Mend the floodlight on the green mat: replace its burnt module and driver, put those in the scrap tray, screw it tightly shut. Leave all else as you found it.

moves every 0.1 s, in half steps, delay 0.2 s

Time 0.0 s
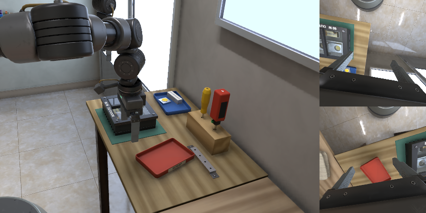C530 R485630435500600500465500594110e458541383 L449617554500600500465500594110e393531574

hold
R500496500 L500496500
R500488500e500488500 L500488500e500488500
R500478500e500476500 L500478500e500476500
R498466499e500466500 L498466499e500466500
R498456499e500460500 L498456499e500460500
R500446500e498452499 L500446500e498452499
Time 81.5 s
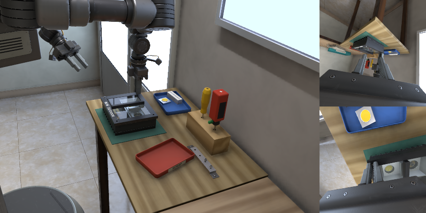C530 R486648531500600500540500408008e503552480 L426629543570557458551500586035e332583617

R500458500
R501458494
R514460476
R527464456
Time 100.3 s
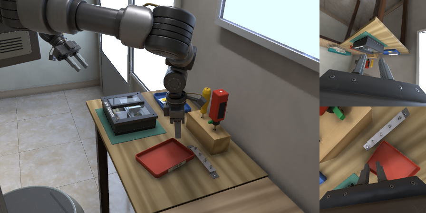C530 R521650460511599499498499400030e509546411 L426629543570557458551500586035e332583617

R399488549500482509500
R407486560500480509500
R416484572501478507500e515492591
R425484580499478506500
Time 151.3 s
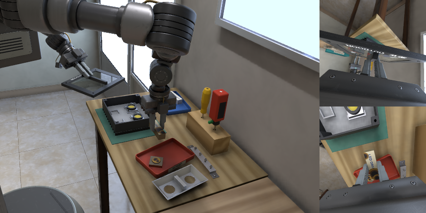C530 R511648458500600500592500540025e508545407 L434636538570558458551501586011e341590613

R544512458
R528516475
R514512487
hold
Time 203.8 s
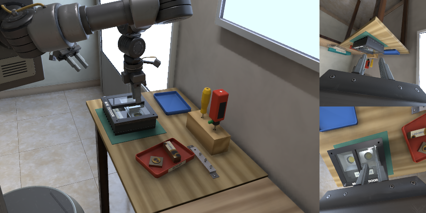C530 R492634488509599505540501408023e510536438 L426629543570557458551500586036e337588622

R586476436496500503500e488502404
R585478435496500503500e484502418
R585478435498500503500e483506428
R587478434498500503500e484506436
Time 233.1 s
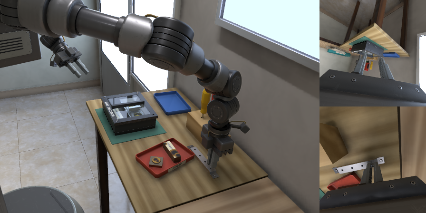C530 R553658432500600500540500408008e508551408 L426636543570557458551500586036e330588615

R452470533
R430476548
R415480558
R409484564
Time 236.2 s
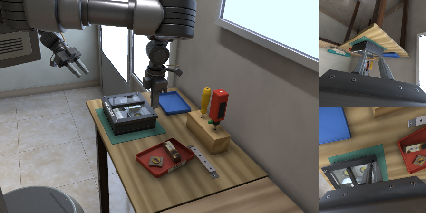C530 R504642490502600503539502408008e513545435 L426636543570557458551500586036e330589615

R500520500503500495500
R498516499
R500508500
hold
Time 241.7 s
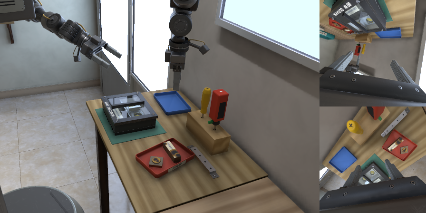C530 R525611480504600502480503402068e512515425 L464615532587543474529500596109e355580591

R549486479499540502500
R548486481499540502500
R549486482499540502500 L500500500
R550486480500540500500
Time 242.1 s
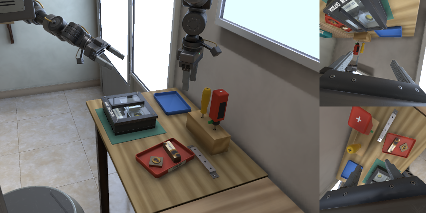C530 R535609476503600502452503412068e512515424 L465615531587542475528500596109e355581590

R549486479500540500500
R549486477502540501500
R549486479501540503500e503490515
R548488481499540502500
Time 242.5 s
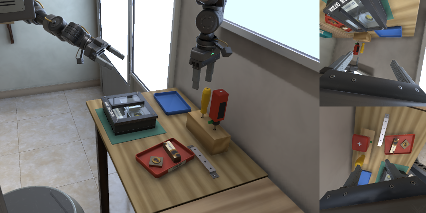C530 R547606471502600501427503432068e512514424 L466615531587542475528500596109e355581590

R545490482500538500500
R537494484500532500500
R528502486500524500500
R518506492500514500500
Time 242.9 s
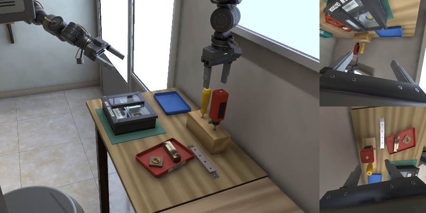C530 R556604467501600501412502453068e512514428 L466615531587542475528500596109e355581590

R509506496
hold
hold
hold
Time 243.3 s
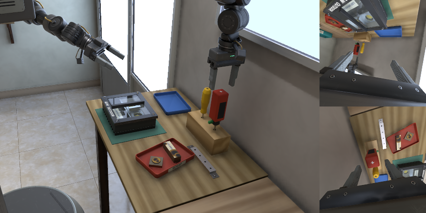C530 R558605466501600501409502459068e513515430 L466615531587542475528500596109e355581590

hold
R500520500
R500540500
R500560500
R502568501
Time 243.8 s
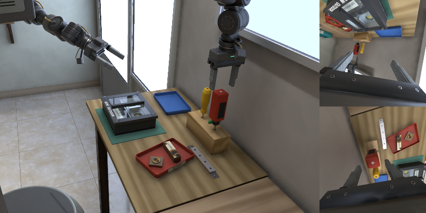C530 R558607466501600501409502459068e513517431 L465615531587542475528500596109e355581590

R502570501
R502562501
R500548500
R500532500
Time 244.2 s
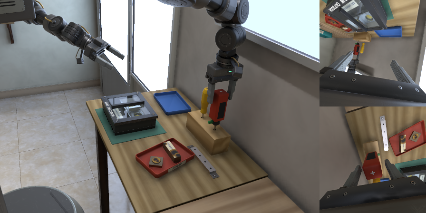C530 R559621466501600501409501459068e512525435 L466615531587542475528500596109e355581590

R500516500
hold
hold
R500498500498500499460
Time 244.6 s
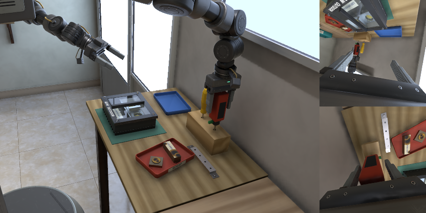C530 R559627466501600501409502459068e512528437 L466615531587542475528500596109e355581590

R500498500500500500460
R500500500500500500460
R500500500500500500460
R500500500500500500490
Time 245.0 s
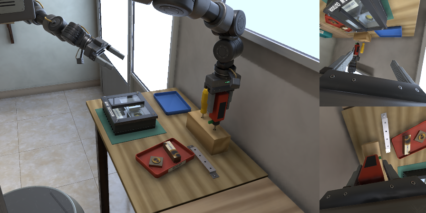C530 R559627466501600501409502459043e512528437 L466615531587542475528500596109e355581590

R500500500500500500490
R500500500500500500490
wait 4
R500484500
R500464500
R498440499
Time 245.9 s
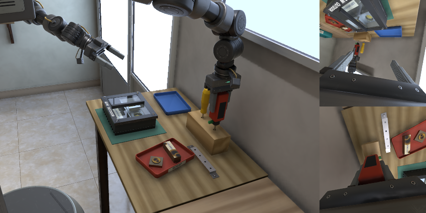C530 R559627466501600501409502459042e512528437 L466615531587542475528500596109e355581590

R498428499
R498424499
R498432499
R498450499
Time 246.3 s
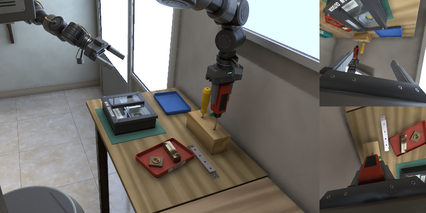C530 R559613466502600501409502459042e513520432 L466615531587542475528500596109e355581590

R499466502
R500482500
R499492502
hold
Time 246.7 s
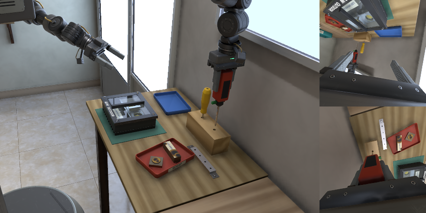C530 R559605466501600501409502459042e513516430 L466615531587542475528500596109e355581590

hold
hold
R475498495500498500500e500492475
R449498492500496500500e494486450
R418496502500490500500
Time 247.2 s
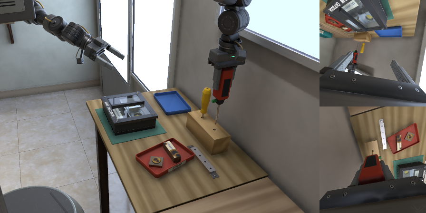C530 R558605466501600501409502459042e512515429 L466615531587542475528500596109e355581590

R401494520500482500500
R395494540499476502500
R400494556499474502500
R407494567499472502500
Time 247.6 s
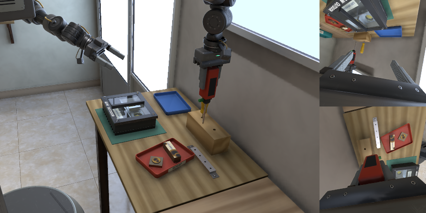C530 R539605469502600501414502449042e511514420 L465615531587542475528500596109e355580590

R410494573499470502500e508490546
R414494575501470503500e510478560
R416494579501470503500e511484570
R419492583500468500500e503492580
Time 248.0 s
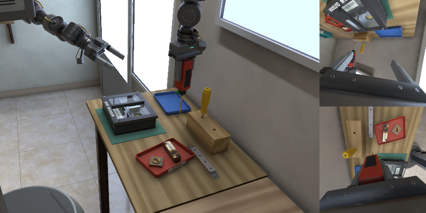C530 R521604483501600500426501432042e512512428 L466615531587542475528500596109e355581590

R421496584500468500500e501488588
R422492585499468502500e496478597
R423494583499468502500e491484598
R422494582500468500500e487490596
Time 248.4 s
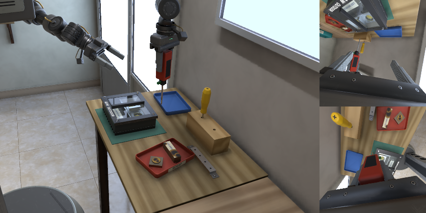C530 R506603498501600500441501419042e513509446 L466615531587542475528500596109e355581590

R422492582500470500500
R419494578499472502500
R415496574499474502500
R406496564502480501500
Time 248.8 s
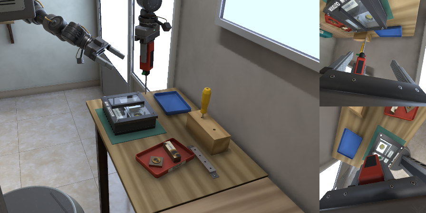C530 R491602515500600500460500408042e509508466 L466615531587542475528500596109e355580590

R403496551502486501500e459490585
R407496535e459476578
R419496521500498500500e465480563
R441498503
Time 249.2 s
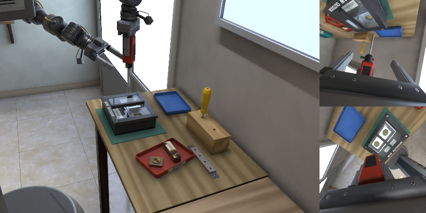C530 R472602527500600500473500404042e501507484 L466615531587542475528500596109e355581590

R461498492
R482500483
R493498480
R496498479
